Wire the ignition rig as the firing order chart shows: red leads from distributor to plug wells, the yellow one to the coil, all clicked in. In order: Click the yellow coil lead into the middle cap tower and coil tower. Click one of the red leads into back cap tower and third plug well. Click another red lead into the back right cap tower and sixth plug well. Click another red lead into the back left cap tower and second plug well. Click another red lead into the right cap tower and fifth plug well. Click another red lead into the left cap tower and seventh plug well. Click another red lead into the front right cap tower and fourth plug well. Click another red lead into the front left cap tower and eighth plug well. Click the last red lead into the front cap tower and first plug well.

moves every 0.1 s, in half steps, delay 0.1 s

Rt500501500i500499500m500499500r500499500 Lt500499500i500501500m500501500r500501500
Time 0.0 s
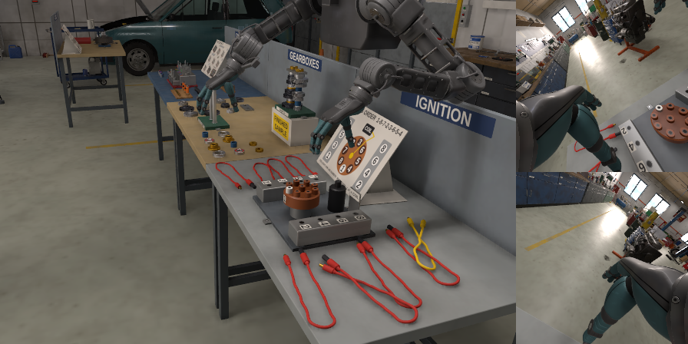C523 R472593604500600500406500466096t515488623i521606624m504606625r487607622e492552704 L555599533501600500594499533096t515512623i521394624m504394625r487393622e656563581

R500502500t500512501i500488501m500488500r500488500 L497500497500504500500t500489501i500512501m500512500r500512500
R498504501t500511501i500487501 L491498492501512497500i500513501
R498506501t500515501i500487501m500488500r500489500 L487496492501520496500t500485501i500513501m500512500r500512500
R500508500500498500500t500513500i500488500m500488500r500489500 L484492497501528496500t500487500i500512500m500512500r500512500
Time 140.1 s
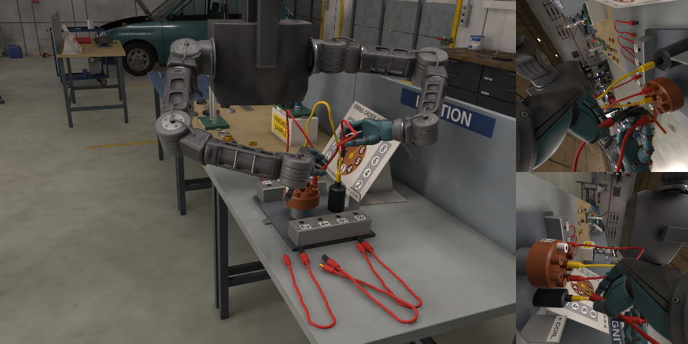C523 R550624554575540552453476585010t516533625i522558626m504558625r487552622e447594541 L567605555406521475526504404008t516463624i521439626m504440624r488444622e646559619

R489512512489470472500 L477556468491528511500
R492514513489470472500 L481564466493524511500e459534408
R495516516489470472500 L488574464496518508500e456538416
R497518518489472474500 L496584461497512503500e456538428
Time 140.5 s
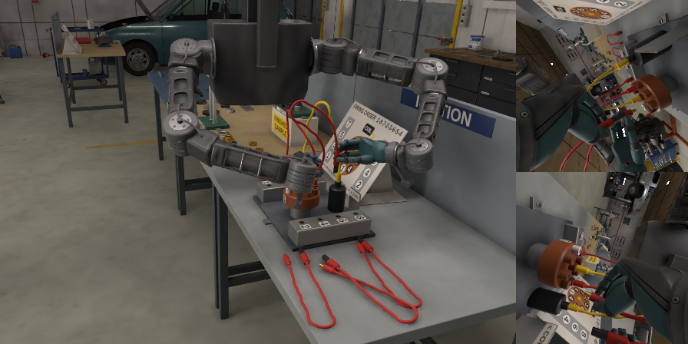C523 R548626557570530565433494574010t516533625i522558626m504558625r487553622e452594542 L563618549401513491509501400008t516463624i521439626m504440624r487443623e638566601

R499522517491476478500 L506588460498506501500
R501518516494482483500 L512580465
R503514516497490490500 L514566472
R502510512 L513548481
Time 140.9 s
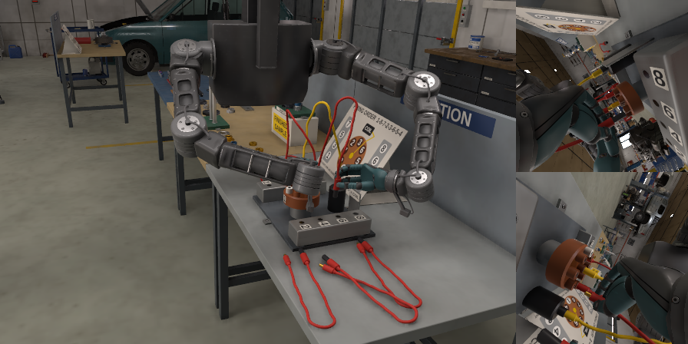C523 R548630561564524573424506565010t516533625i522558626m504558625r487552622e457596543 L565634542401512494506500400008t516463624i521439626m504440624r487443623e630575590

R500506506 L508524491
hold
L500500500
hold
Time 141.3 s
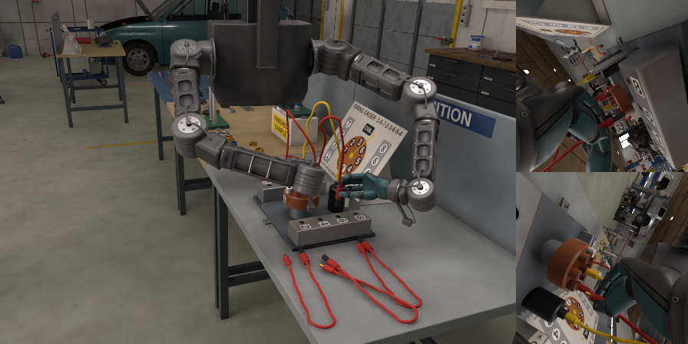C523 R548631562564524573424506565010t516533625i522558626m504558625r487552622e456596543 L566637541401512493507500400008t516463624i521439626m504440624r487443623e628577589

hold
hold
hold
hold
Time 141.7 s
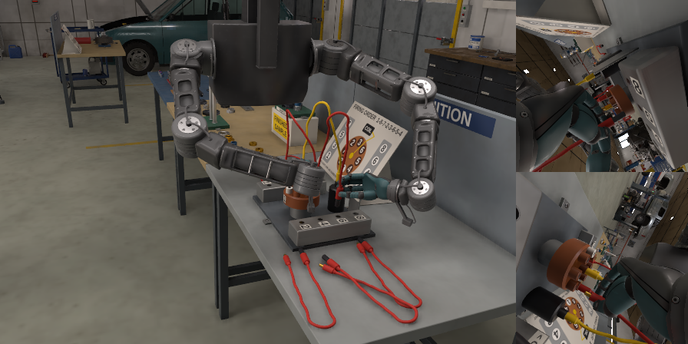C523 R548631562564524573424506565010t516533625i522558626m504558625r487552622e456596543 L566637541401512493507500400008t516463624i521439626m504440624r487443623e628577589

hold
hold
R501512504 L506520498492500501500
R502522508501500502500 L511538496485500499500
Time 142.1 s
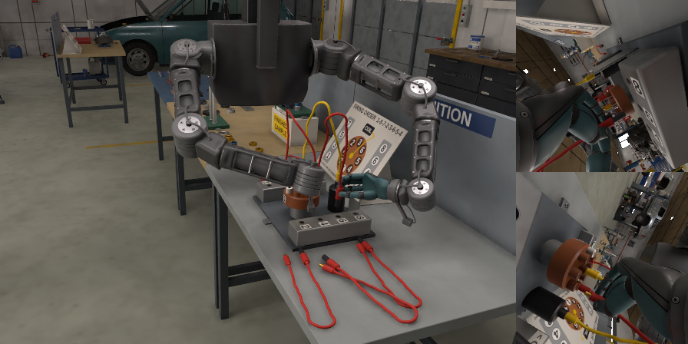C523 R548631562564524572424506565010t516533625i522558626m504558625r487552622e456596543 L566638540401512493507498400008t516463624i521439626m504440624r487443623e628577589

R502522508 L510536497
R501512504 L504518499496500499500
R500506500
hold
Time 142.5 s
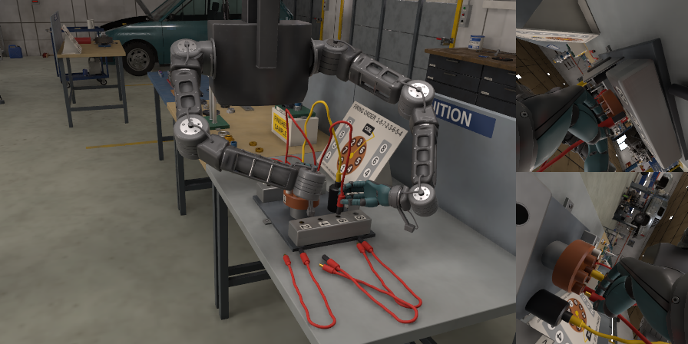C523 R548634563564525573424506565010t516533625i522558626m504558625r487552622e457597544 L567643540401512492507493401010t516464624i521438626m504439625r487443623e627579589

hold
hold
hold
Lt501478491i500517494m501507497r500503499
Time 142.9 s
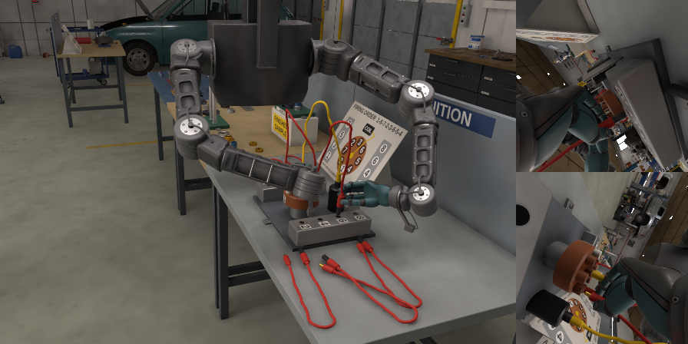C523 R548635563564525573424506565010t516533625i522558626m504558625r487552622e457597544 L567643540401512492507493401012t516465624i521437626m504438625r487443623e627579589

R500502500 L499502498
R500506500 L499506496
R499508503 L499508496
R499510503 L501510497
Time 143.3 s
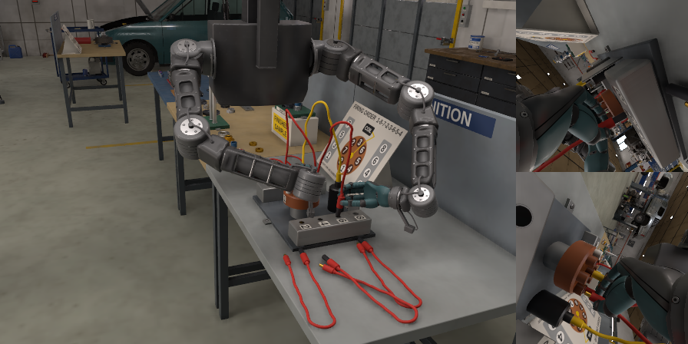C523 R548636563564525573424506565010t516533625i522558626m504558625r487552622e458598544 L567644539401512492507493401012t516465624i522438626m504438625r487443623e626580588

R500510500 L502510499
R502510499 L501510502
R500508500t501520493i498486495m501494498 L501510502
Rt501519493m501495498
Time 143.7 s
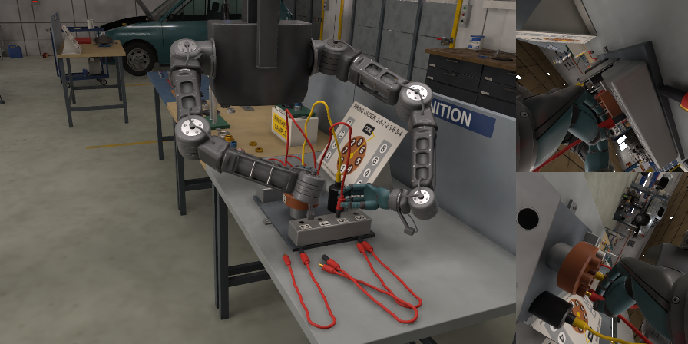C523 R548637563564524573424506565010t516533625i522558626m504558625r487552622e458598545 L567645539401512492507493401013t516466624i522438626m504438625r487443623e625581588

Rt501521492m501494497
Rt502524491i499484494m500493497
Ri499483494
R498504501t502524491i499483493
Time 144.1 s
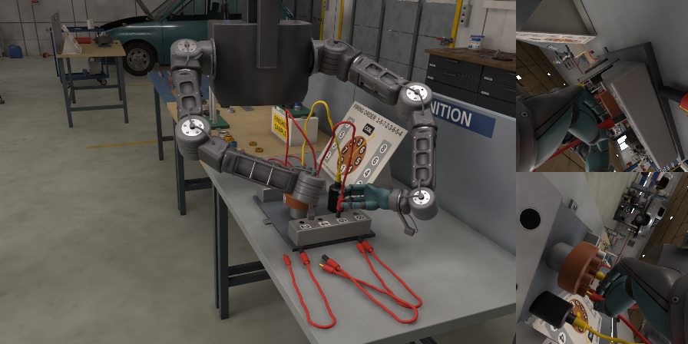C523 R548637563564524573424506565010t516534624i522558627m504558625r487552622e458598545 L567645539401511492507493400013t515466624i522438626m504438625r487443623e625581588

Rr500498500
hold
hold
hold
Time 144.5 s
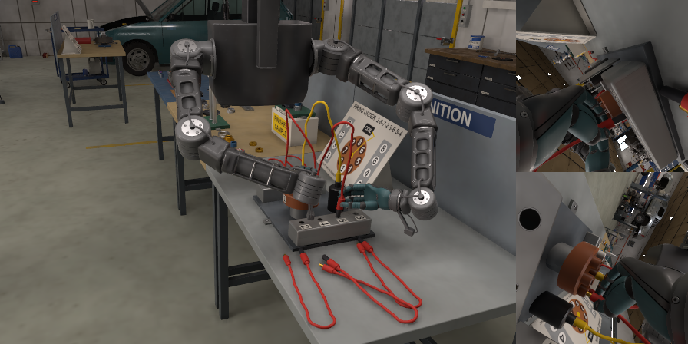C523 R548637563564524573424506565010t516533625i522558626m504558625r487552622e458598545 L567645539401511492507493400013t515466624i522438626m504438625r487443623e625581588

hold
hold
hold
hold
L498496501
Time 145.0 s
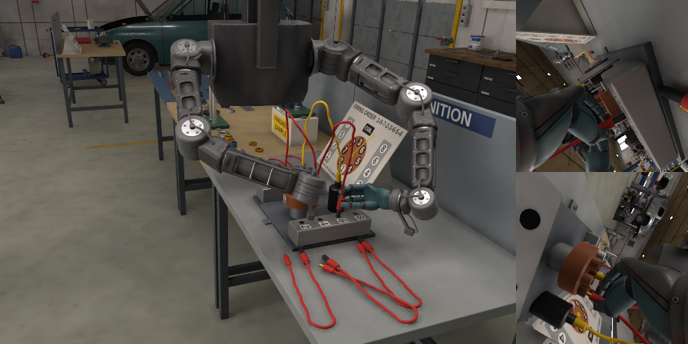C523 R548637563564524573424506565010t516533625i522558626m504558625r487552623e458598545 L567645539401511492507493400013t515466624i522438626m504438625r487443623e625581588

L498486501
L500486500
hold
hold
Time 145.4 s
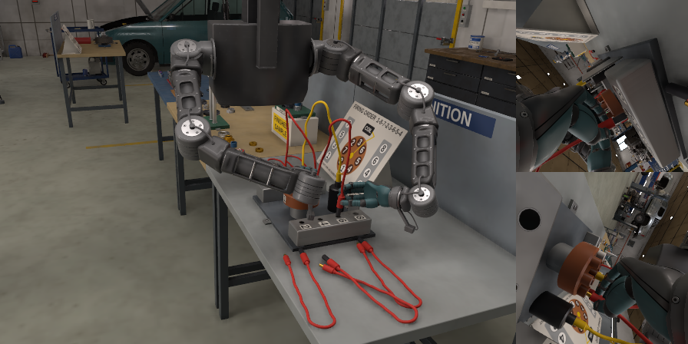C523 R548637563564524573424506565010t516533625i522557626m504558625r487552623e458598545 L567643539401512492507493401013t516466624i522438626m504438625r487443623e626580588

hold
hold
hold
L501502502
L502506506
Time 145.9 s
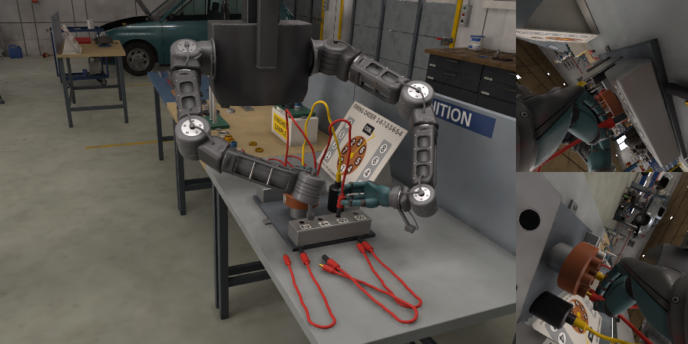C523 R548637563564524573424506565010t516533625i522557626m504558625r487552623e458598545 L567643539401512492507493401013t516466624i522438626m504438625r487443623e626580588

L502508506
L501510502
L500510500e494500494
L498510501
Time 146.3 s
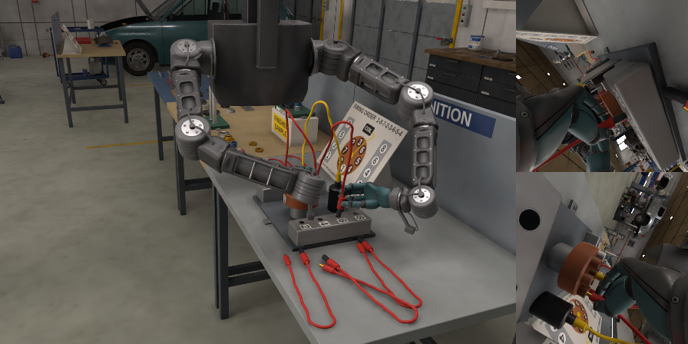C523 R548637563564525573424506565010t516533625i522557626m504558625r487553623e458598545 L568645540401512492507493401013t516466624i522438626m504438625r487443623e626580588

hold
L500504500
hold
hold
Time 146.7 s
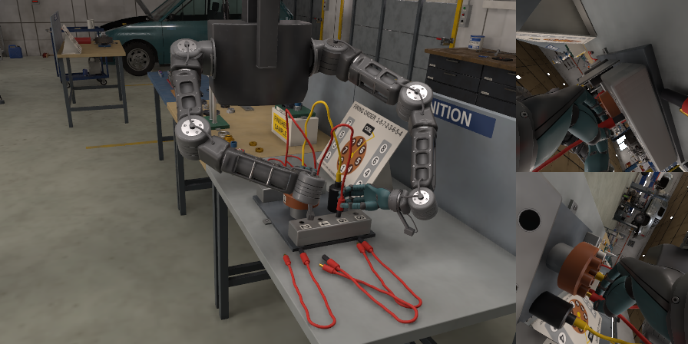C523 R548637563564524573424506565010t516533625i522557626m504558625r487553623e458598545 L568646540401512492507493401013t516466624i522438626m504438625r487443623e625580588

hold
hold
hold
R499506496510500505500 L496502499499500498500
R498510492520500510500t503534484i497478490m501490495 L494506500501500496500t503468485i498522491m500510496
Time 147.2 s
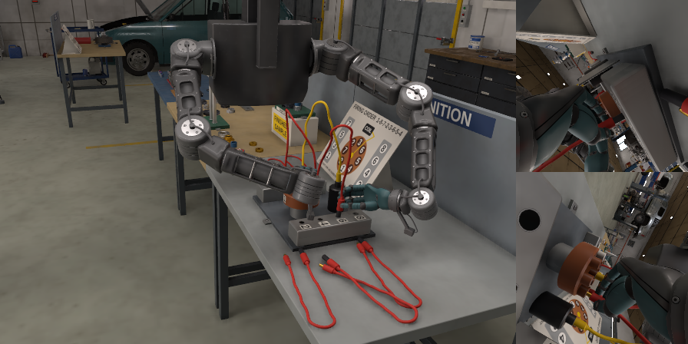C523 R548637563564524573424505565010t516533625i522557626m504558625r487553623e459598545 L568646540401512492507493401013t516466624i522438626m504438625r487443623e625580588

R498516492518500509500t504537482i497476489m501489495 L496516499t503465483i498524490m500511496
R496520495 L497524499
R496520495t504537482r501495497 L498528501t503465482
R497522497i496476489r502493497 L500528500t503464482m501512495
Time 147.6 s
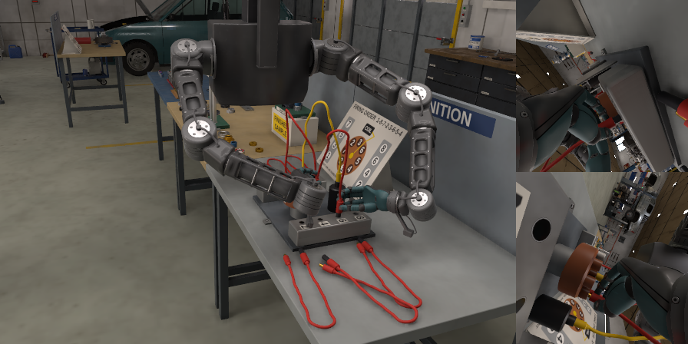C523 R548639562563519575424496565009t515534624i523557626m504558626r487552623e463600547 L567649540401514493506493400012t517466624i527439626m504438626r487443623e623582587

R497522497t505537482i497475489m501488494 L499526498
R497520499m501487494 L500526500
R497516499 L500520500
R497516499
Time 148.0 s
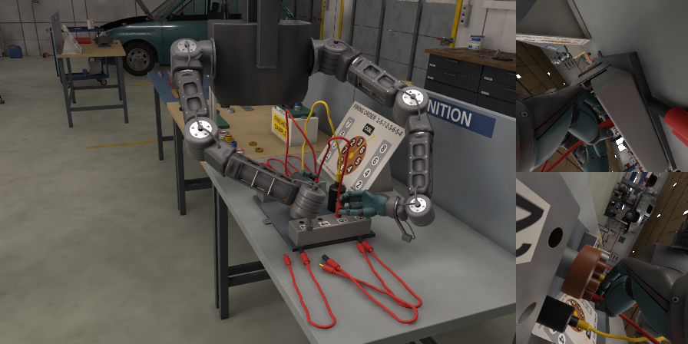C523 R548640561563519575424496565008t513535624i520557627m504559626r487552622e463600547 L567652540401513493506494400012t516466624i527439626m505438626r487443623e622584586

L500516500
hold
hold
R499508503 L499508498
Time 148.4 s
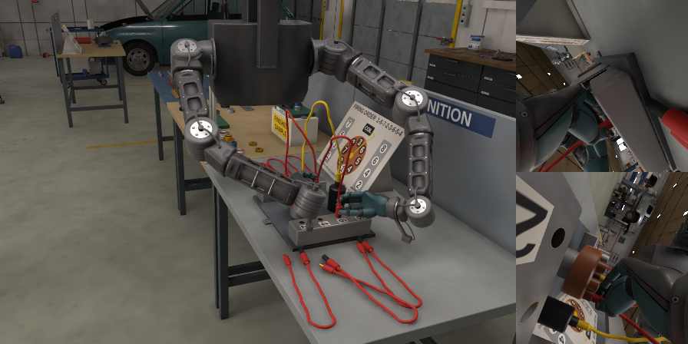C523 R548640561563519575424496565008t513535624i520558627m504559626r487552622e463600547 L567652540401513493506494400012t516466624i527439626m505438626r487443623e622584586

R499502503 L499502498
R499498504 L499498498
R499494504 L499494498
R501494504
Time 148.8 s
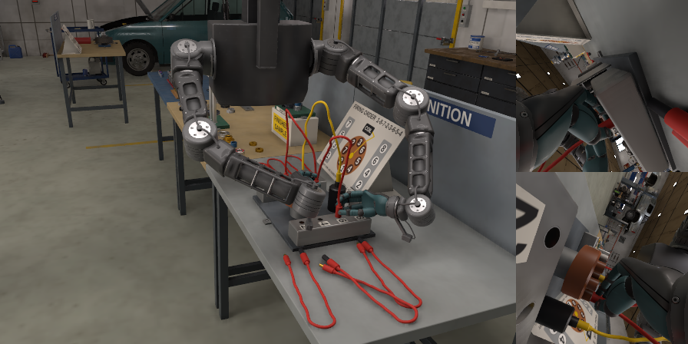C523 R547640562563520575424496565008t514534624i520557627m504558626r488551622e462600547 L567651540401514493507494400012t518466624i528439626m505438626r487443622e623584586

hold
hold
hold
Rt505537483m501487494 Lt502464482i492522491r500503499
R501496502t504531487i499481491m500491495r500498498 L501498497t501471487i492519492m500509496r500500499
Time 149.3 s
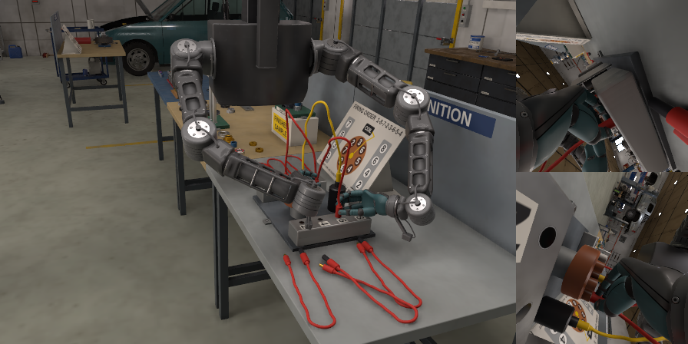C523 R547640562563521574425496565008t514534624i521556626m504558626r488551622e462600547 L567651540401514492507494400012t518466624i527439626m505439626r487444622e623583586

Rt502512496i500497498m500500498r499508500 L501496497t498489495i495509496m499501498r500494500
Rt500496500i501508499m499508500r499517501 Lt497506500i498496499m499494500r500489499
Rt500492500i501511499m500509499r500514500 L502496499500500500500t497509500i499494499m499493499r500489500
R500498500i501510499m500508500r501509499 Lt497510500i498494499m500493500
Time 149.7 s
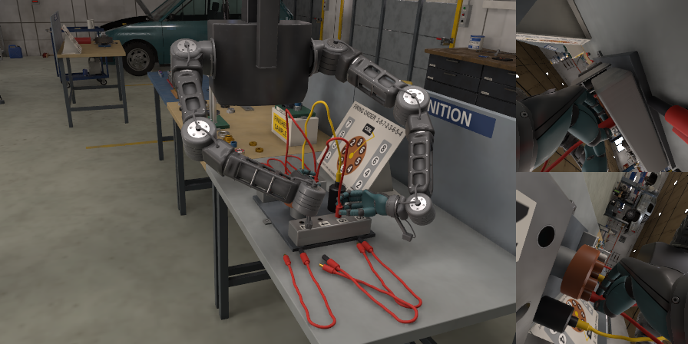C523 R548639562563521575424496565017t515531624i521562625m504563625r487565623e462600547 L567650540401514492507493400020t516469624i522435625m504434625r487435622e623583586

Rt500493500i500506500m500506500 Li499495500m500497500
Rt500498499i500501500m500506500 Lt500502500i499499500
Rt501500500m500505501r500501500 Lm500501500
R496500501t500501500 L501500502i500501500
